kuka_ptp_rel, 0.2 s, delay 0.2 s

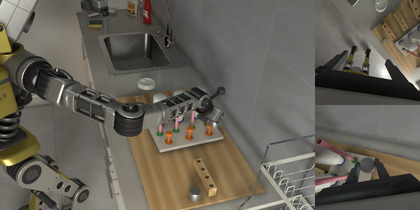R joints 59 81 -65 74 -92 45 -2, 515 -590 123, 61 -8 -79, -12 -99 0, 43. L joints 134 0 -102 66 -46 98 -115, 401 -50 396, 0 0 -100, 0 -100 0, 110. Torso joints 384. Base. Camera -454 -1072 949, 63 51 -58, 64 -77 2

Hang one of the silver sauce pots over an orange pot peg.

R: PTP_REL {A1 -0.31, A2 -0.28, A3 0.03, A4 -0.09, A5 0.83, A6 -0.24, A7 -1.18}
R: GRIP(39.5)
L: PTP_REL {A1 0.05, A2 0.09, A3 0.02, A4 0.15, A5 0.01, A6 -0.04, A7 0.06}
